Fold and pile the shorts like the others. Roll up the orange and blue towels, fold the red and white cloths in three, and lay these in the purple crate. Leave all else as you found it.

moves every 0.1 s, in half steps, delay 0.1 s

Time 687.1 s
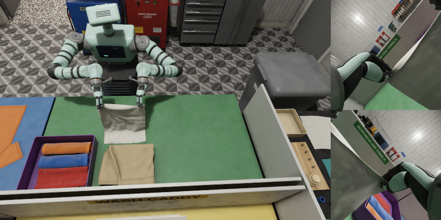C555 R420724411504588452520453414000t514535603i518546605m503547604e343716468 L473724416503588452501548588000t514465603i518453606m504456605e525729497

R496532540508500502500e493516501 L496532542507500499500
R496534540508500502500e493518501 L496532542508500502500
R495534539506500501500 L496532542508500502500
R495532539509500500500 L496530542509500500500
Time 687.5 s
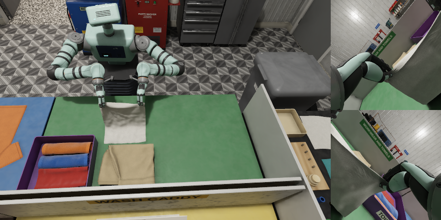C555 R419732419503590457520457412000t514535603i518546605m503547604e341719469 L473732425502590457501543590000t514465603i518453606m504456605e529732502

R496532540511500501500 L496532542512500499500
R497530539513500501500 L496530542513500500500
R496530538513500501500 L496530542513500501500
R496530538511500501500 L496530540511500501500
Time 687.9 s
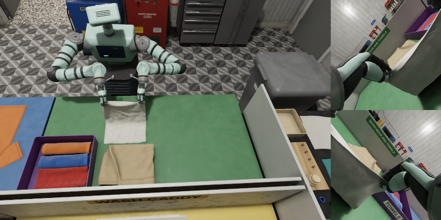C555 R419739427503593463520463409000t514535603i518546605m503547604e340723469 L472738433502593463501537593000t514465603i518453606m504456605e532732506

R496530538511500501500 L496528540511500501500
R496530536511500501500 L496528538511500501500
R496528536511500501500 L496526538511500501500
R496526536511500501500 L496526538511500501500
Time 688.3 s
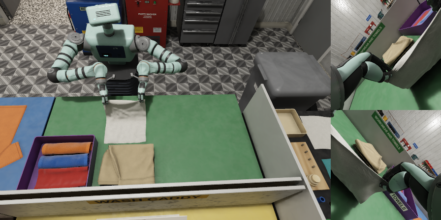C555 R418747436502596471521472406000t514535603i518546605m503547604e339726469 L471747443502596471501529596000t514465603i518453606m504456605e535732510

R497526534513500501500 L496526536511500501500
R496524531513500501500 L497524534512500499500
R497522530513502501500 L496522531513500500500
R495520529512500499500 L495522529513500501500
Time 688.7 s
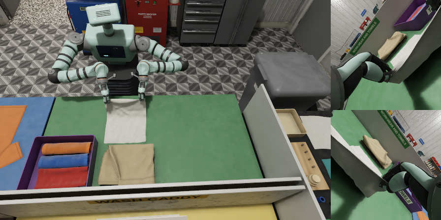C555 R418753443501598480521480404000t514535603i518546605m503547604e339728470 L471753450501598479501521598000t514465603i518453606m504456605e536732513

R496520527512500499500 L496520527513500501500
R497518525511500501500 L497518525511500501500
R497516525510500502500 L497516525511500501500
R496516522509500500500 L498516523511500501500
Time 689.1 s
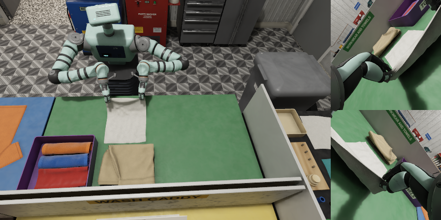C555 R417758449501599488521488403000t514535603i518546605m503547604e338729470 L470758456500599488500512599000t514465603i518453606m504456605e537731515

R498512519509500500500 L498512519509500500500
R497506512 L497506512
Le496510498
R499496502
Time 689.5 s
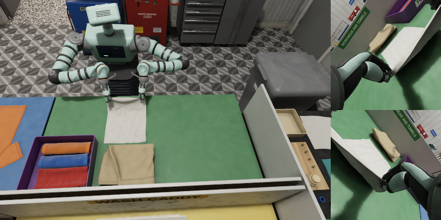C555 R417761452501600493520493402000t514535603i518546605m503547604e338730470 L470761459500600493500507600000t514465603i518453606m504456605e538731516

hold
hold
hold
R497496501
L497496501
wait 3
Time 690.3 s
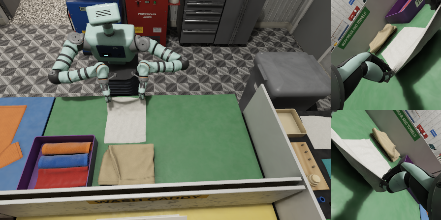C555 R417761452501600493520493402000t514535603i518546605m503547604e338730470 L470761459500600493500507600000t514465603i518453606m504456605e537732516

R498500495504500500500 L500496491503500499500
R498504486506500501500 L500496482506500501500
R499506479509500500500 L499498475509500500500
R499506478511500501500 L500498471509500500500
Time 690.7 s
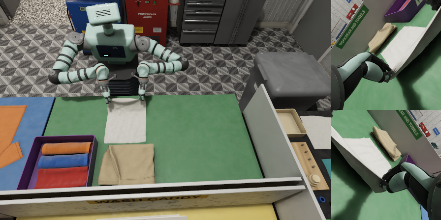C555 R417762449500600497520497402000t514535603i518546605m503547604e338731470 L470761456500600497500503600000t514465603i518453606m504456605e537732514

R499508478513500501500 L500498471511500501500
R500508476513500500500 L501498470513500501500
R501510474513500500500 L500500467513500501500
R501510470515500501500 L499504464513500500500
